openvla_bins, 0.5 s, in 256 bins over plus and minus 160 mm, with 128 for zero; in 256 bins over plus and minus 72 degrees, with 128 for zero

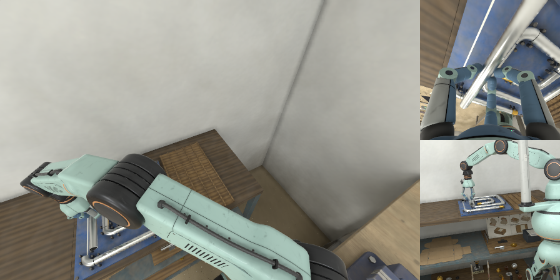R -451 281 638, 0 68 73, 89 -34 32, 20, tips 0 -24 146, 10 11 143, -10 11 143. Base. Camera 1528, 0 -70 -71

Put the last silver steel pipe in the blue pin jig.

98 140 125 128 127 129 9 128 128 128 128 128 128 128 128 128 128 128 128
